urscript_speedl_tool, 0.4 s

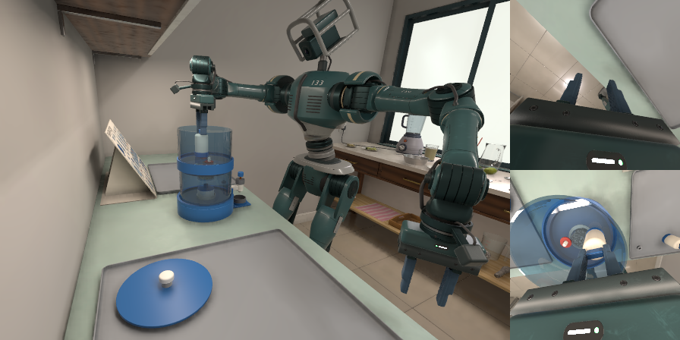R -179 123 860, -1 100 0, -50 0 87, 29. L 327 323 371, -1 100 0, -88 -1 47, 46. Base. Camera 407, 2 28 96, 100 -6 0

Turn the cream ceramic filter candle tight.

speedl(in_tool([0.000, 0.000, 0.000, 0.00, 0.00, 0.00]), a=5) # right
rq_move(159) # right
speedl(in_tool([0.000, 0.000, 0.000, 0.00, 0.00, 0.00]), a=5) # left
rq_move(148) # left
set_base([0.000, 0.000, 0.000])
